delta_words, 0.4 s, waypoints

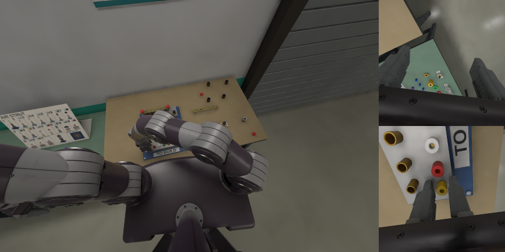R -247 809 272, 0 100 0, 24 0 -97, 24. L -489 558 6, 1 100 0, -37 1 -93, 94. Base. Camera 867, 0 89 46, 100 0 0

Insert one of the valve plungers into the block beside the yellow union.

R right 28 up 56 away 12 tipaway 0 L right 0 B500500500
